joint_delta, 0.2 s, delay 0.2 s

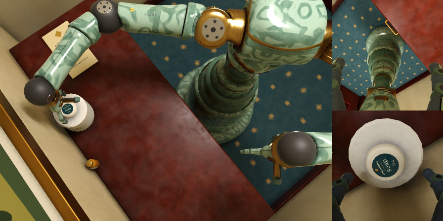R joints 60 94 -51 72 91 -94 -36, 284 -558 146, 0 0 -100, 97 26 0, 72, tips 0 -42 96, 0 41 97. L joints 120 19 -87 97 -66 98 -10, 358 -12 266, 0 0 -100, 0 -100 0, 83, tips 0 50 96, 0 -49 97. Torso joints 323. Camera 426 -250 957, -21 -1 -98, -12 99 1

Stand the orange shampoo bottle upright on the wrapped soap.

R504494506500493492504498t500503500i500498500
